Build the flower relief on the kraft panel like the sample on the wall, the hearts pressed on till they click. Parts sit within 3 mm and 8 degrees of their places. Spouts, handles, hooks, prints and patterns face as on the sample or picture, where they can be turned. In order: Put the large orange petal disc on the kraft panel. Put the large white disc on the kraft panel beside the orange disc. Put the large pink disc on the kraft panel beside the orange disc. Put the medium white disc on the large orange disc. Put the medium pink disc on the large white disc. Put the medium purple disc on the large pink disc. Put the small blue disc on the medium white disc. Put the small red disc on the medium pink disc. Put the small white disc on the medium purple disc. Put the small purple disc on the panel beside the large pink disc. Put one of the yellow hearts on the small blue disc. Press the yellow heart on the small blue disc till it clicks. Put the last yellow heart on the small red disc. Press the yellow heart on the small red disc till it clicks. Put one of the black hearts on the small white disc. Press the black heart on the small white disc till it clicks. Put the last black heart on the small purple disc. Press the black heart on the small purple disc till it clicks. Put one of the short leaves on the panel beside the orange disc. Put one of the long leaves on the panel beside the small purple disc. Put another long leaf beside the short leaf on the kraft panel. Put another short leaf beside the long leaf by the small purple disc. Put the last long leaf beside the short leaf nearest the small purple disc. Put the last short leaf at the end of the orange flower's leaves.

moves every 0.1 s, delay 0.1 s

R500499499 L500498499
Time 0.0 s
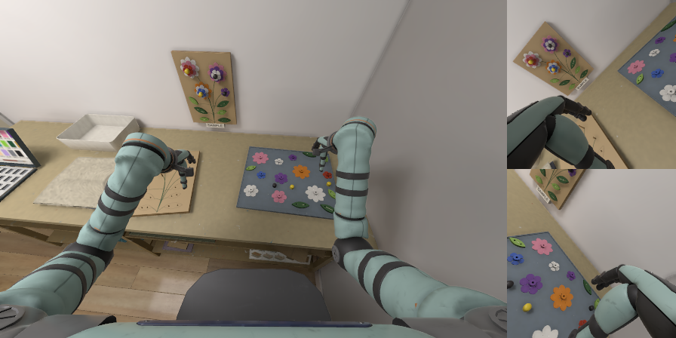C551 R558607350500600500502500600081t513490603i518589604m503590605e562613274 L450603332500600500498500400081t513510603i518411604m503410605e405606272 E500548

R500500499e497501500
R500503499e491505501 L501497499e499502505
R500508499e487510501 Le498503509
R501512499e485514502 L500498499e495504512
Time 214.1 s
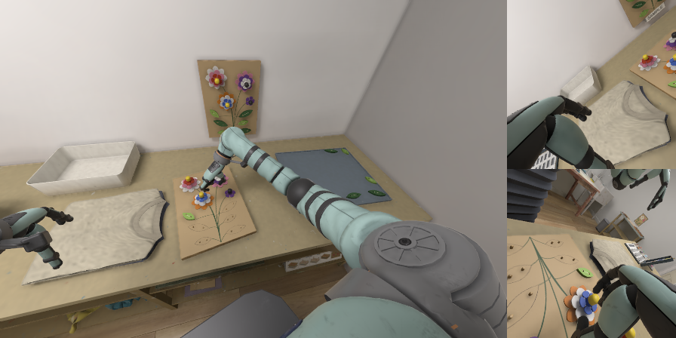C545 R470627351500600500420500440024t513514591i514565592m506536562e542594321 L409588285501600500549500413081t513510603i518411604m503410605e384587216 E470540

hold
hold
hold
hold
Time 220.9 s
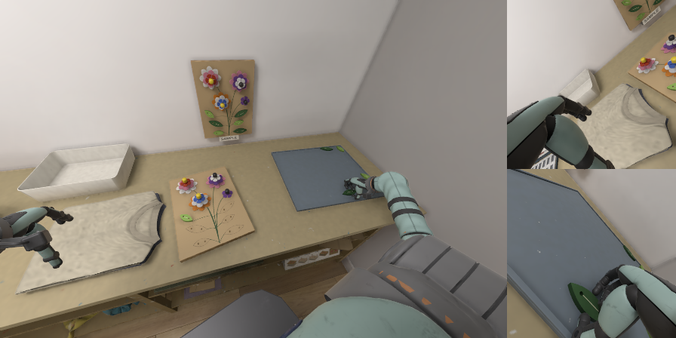C545 R618649365500600500476500597018t513518591i514561591m506536562e606603273 L408587285500600500549500413081t513510603i518411604m503410605e382587218 E470540

Rt501502500
Rt501502500i501495500
Rt500500499i500499499
Rt500502498i500497498m500500498
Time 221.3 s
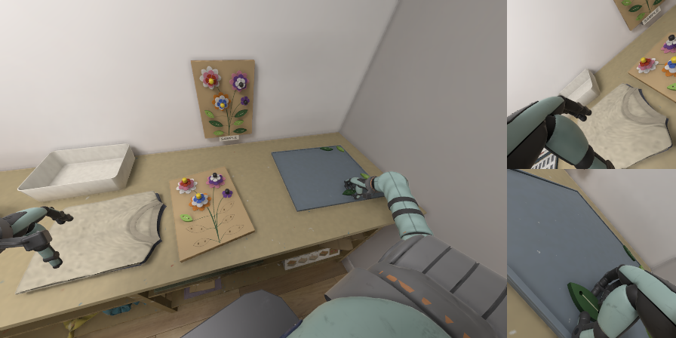C545 R618649365500600500476500597015t514519591i515557592m506536562e606603273 L408587285500600500549500413081t513510603i518411604m503410605e382587218 E470540

Rt500503498i500496498m500500497
Rt500505499
Ri501495499m500500497
hold
Rm500500497
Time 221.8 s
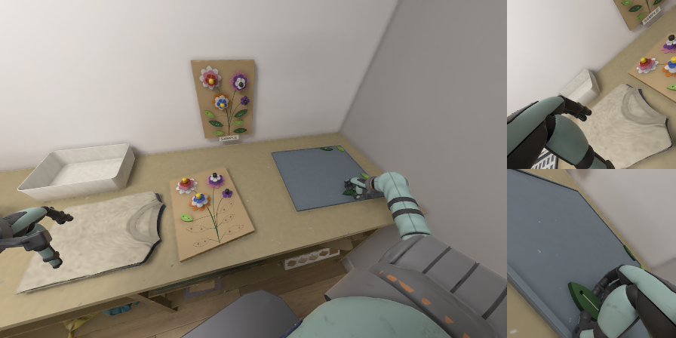C545 R618649365500600500476500597014t514520590i514557591m506536559e606603273 L408587285500600500549500413081t513510603i518411604m503410605e382587218 E470540

hold
hold
R499498499m500500497
R499496499
R500489499
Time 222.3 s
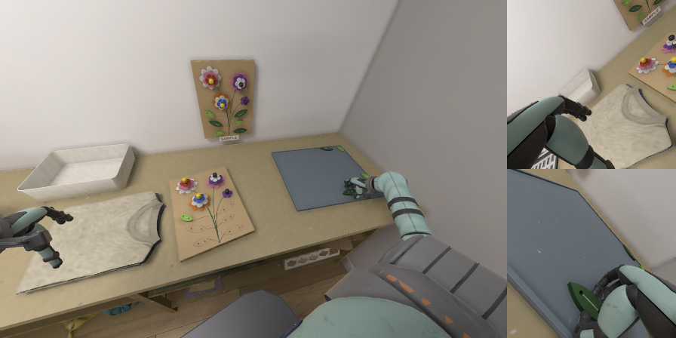C545 R618649365500600500476500597013t514521591i515557591m506536555e606603273 L408587285500600500549500413081t513510603i518411604m503410605e382587218 E470540

R499481498
R495470497500499500500m500501499e507493497
R488461497500498500500
R472466494500496500500
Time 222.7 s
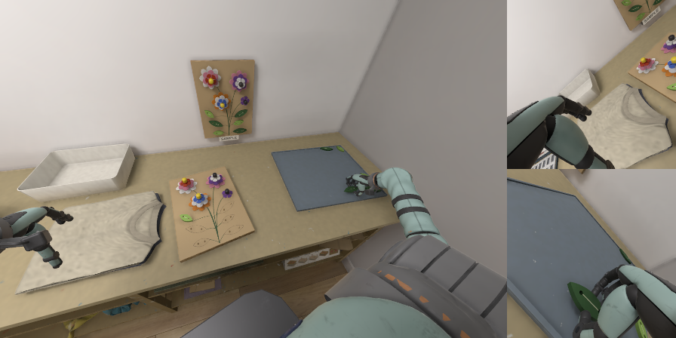C545 R617641365500600500476500597013t514521591i515557591m506537553e608600272 L408587285500600500549500413081t513510603i518411604m503410605e382587218 E470540

R457476491500494500500
R449484490500494501500
R447488490500493501500e497504498
R447490489500493501500e495506501
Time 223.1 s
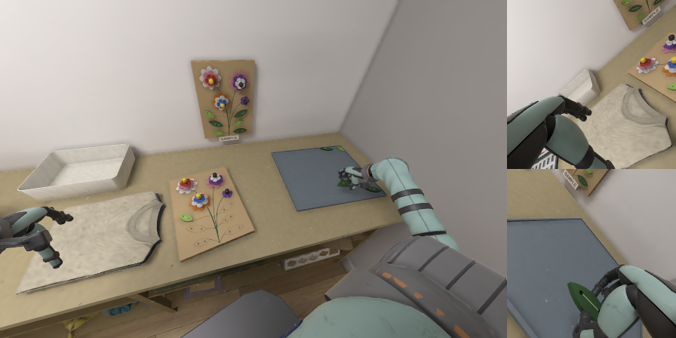C545 R600630362501600500469500595014t514521591i515557591m506537553e611598269 L408587285500600500549500413081t513510603i518411604m503410605e382587218 E470540

R446492489500493501500e495505504
R445494490500493501500e493505508
R446496490500493501500e491506511
R446498490499492501500e489507513
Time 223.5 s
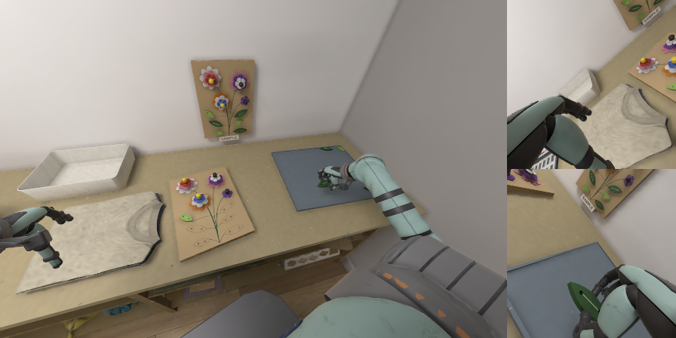C545 R576627358501600500459500591014t514521591i515557591m506537553e608601270 L408587285500600500549500413081t513510603i518411604m503410605e382587218 E470540

R446498491500492501500e487508516
R446498491500493501500e485509518
R446499491500493500500e482510520
R445498492500493500500e478509522
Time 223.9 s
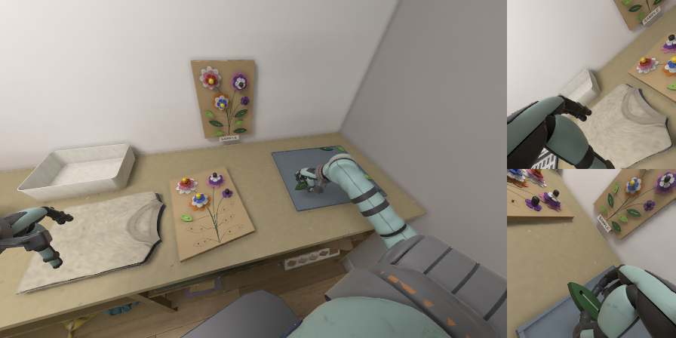C545 R553627355500600500450500586014t514521591i515557591m506537553e603604277 L408587285500600500549500413081t513510603i518411604m503410605e382587218 E470540

R446498492500493501500e475509522
R447498491500493501500e473510522
R447498491500493501500e470510522
R447498491500493501500e467509521
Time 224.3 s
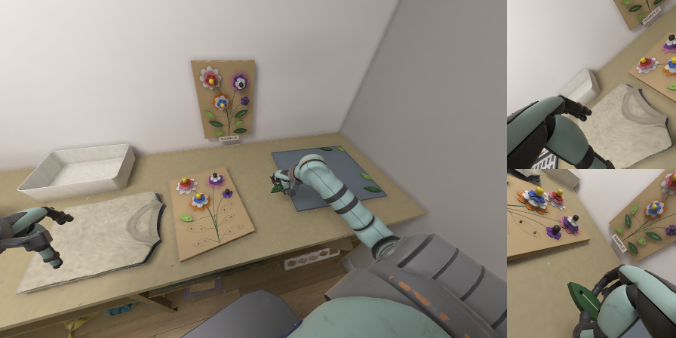C545 R529627352501600500441501581014t514521591i515557591m506537553e593609286 L408587285500600500549500413081t513510603i518411604m503410605e382587218 E470540

R447498490500493501500e465508519
R447498488500493501500e463507517
R448498487500493501500e462506515
R450499486500493500500e462505513
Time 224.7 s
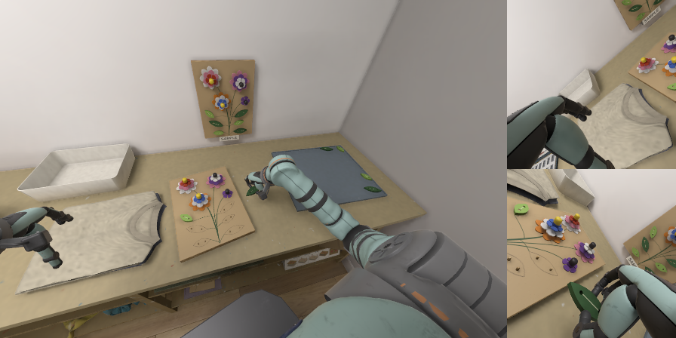C545 R505627348500600500433500574014t514521591i515557591m506537553e578612295 L409587285500600500549500413081t513510603i518411604m503410605e382587218 E470540

R453500487500493500500e464504510
R466508490500495501500
R480517494500497501500
R492523497
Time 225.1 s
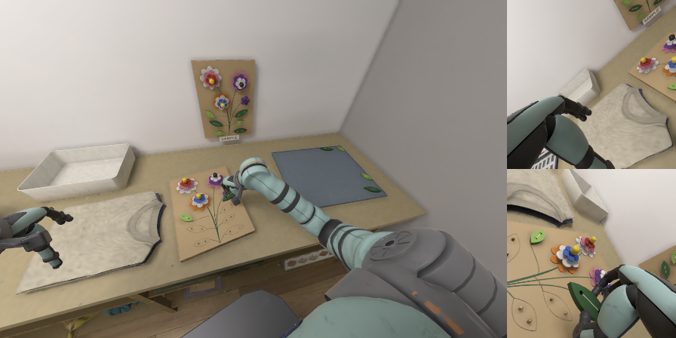C545 R485629343501600500426501567014t514521591i515557591m506537553e563614299 L409587285500600500549500413081t513510603i518411604m503410605e382587218 E470540

R499525498
R501523499
R501519500
R501510500
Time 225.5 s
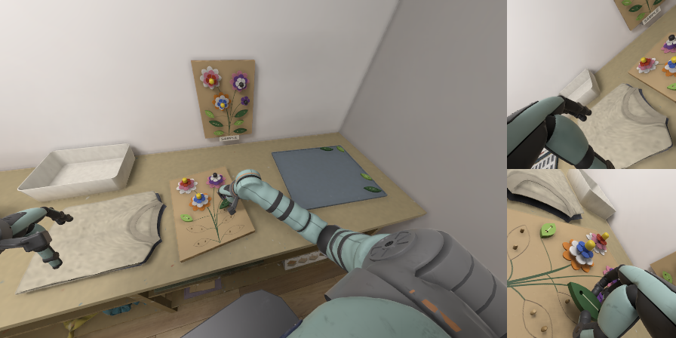C545 R482640342501600500425501566014t514521591i515557591m506537553e563617296 L409587285500600500549500413081t513510603i518411604m503410605e382587218 E470540

hold
hold
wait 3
R501499500
hold
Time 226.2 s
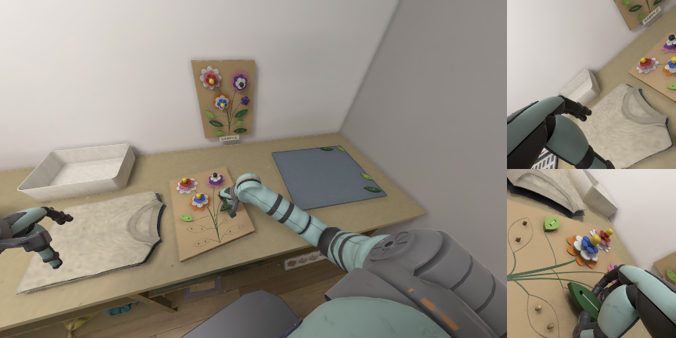C545 R482643342500600500425500566014t514521591i515557591m506537553e563617295 L409587285500600500549500413081t513510603i518411604m503410605e382587218 E470540

hold
R501501499
R502503499
R501503499500501501500
R501503499
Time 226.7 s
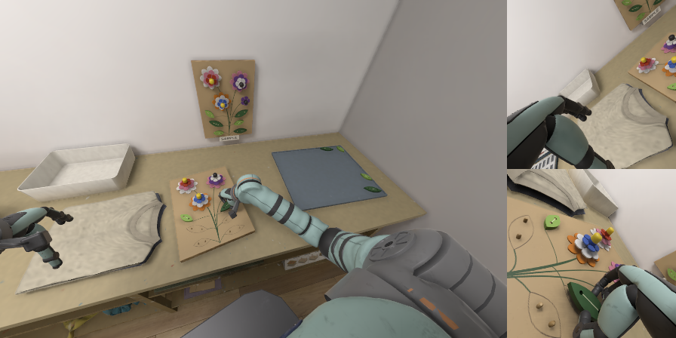C545 R483644342500600500425500566014t514521591i515557591m506537553e564617294 L409587285500600500549500413081t513510603i518411604m503410605e382587218 E470540

R501503499500500500500
R501503499
hold
hold
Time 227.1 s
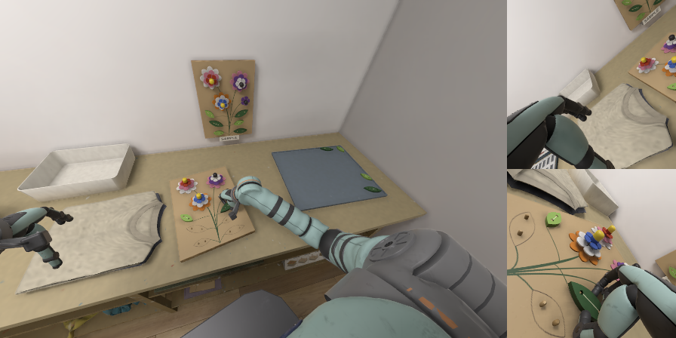C545 R483646342500600500426500567014t514521590i515557591m506537553e564618294 L409587285500600500549500413081t513510603i518411604m503410605e382587218 E470540

hold
Rt500501499i500497499
Rt500499500i500499500
Ri500501500
Rt500498500i500502500
Rt500498500i500502500
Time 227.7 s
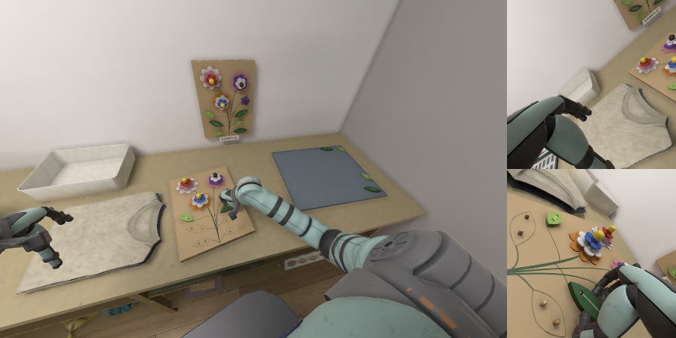C545 R483646342500600500425500567015t514520591i514558592m506537553e564618293 L409587285500600500549500413081t513510603i518411604m503410605e382587218 E470540

Rt500497500i500503500
Rt500497500i500504500
hold
Ri499503500
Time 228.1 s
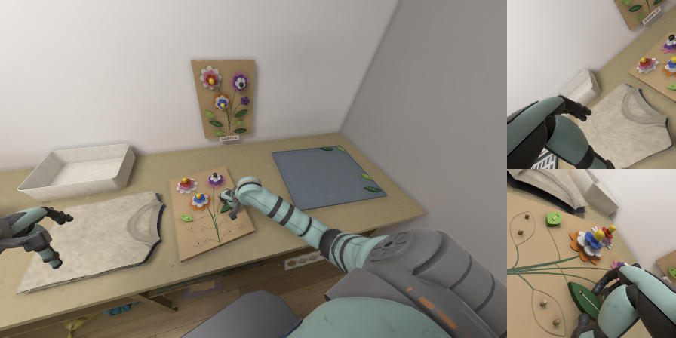C545 R483646342500600500425500567021t514517591i514562592m506537553e564618293 L409587285500600500549500413081t513510603i518411604m503410605e382587218 E470540

hold
R500493500
R500484500
R501471499i500499500m500499504
R502457499m500500505
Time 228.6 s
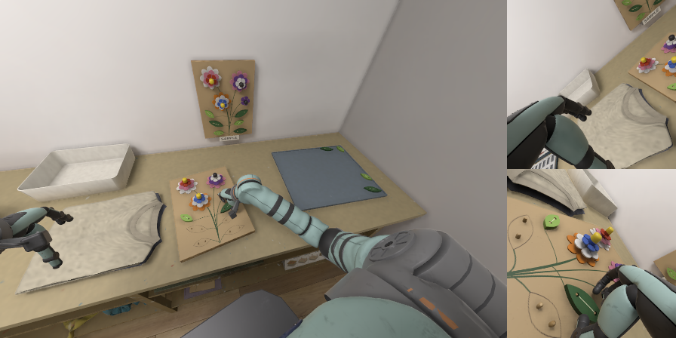C545 R483643342500600500425500567022t514516591i513564592m506537553e564617294 L409587285500600500549500413081t513510603i518411604m503410605e382587218 E470540

R513459503500502500500t499498500i500501500m500500505
R532474509500506500500m500500505
R546487513500509500500m500500504
R552495514500510500500m500500503
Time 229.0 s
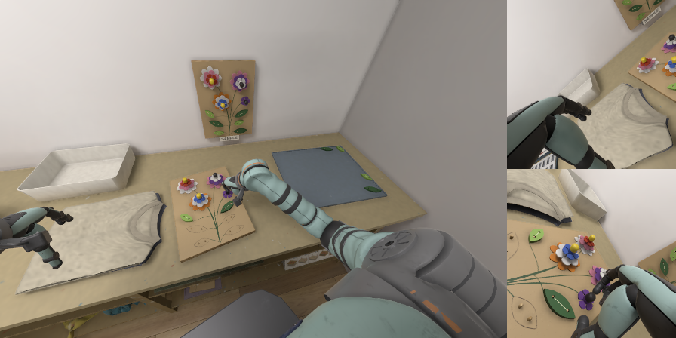C545 R490628344500600500428500570023t513515591i513564592m506537559e567614298 L409587285500600500549500413081t513510603i518411604m503410605e382587218 E470540

R553498514500510500500e533496487
R553499513500510499500e531495485
R553499511500510499500e531493484
R553499510500510499500e530492483
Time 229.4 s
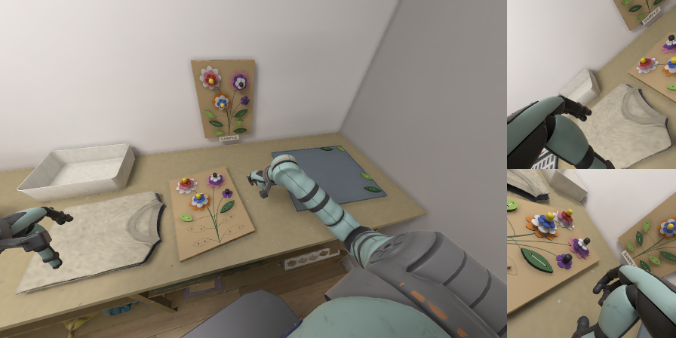C545 R513627350499600500440500580024t513514591i513565592m506537562e582612293 L409587285500600500549500413081t513510603i518411604m503410605e382587218 E470540

R553499508500510499500m500500501
R553499506500510500500
R553499505500510500500
R554499504500510499500e521493478
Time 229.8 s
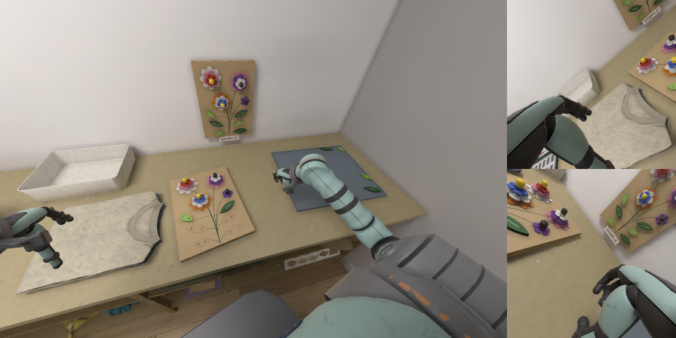C545 R536627354499600500453500588024t513514591i513565592m506537562e596608284 L408587285500600500549500413081t513510603i518411604m503410605e382588218 E470540

R554499504500510499500
R553499505501510499500
R553499505501510499500
R553499506500510499500e511494486
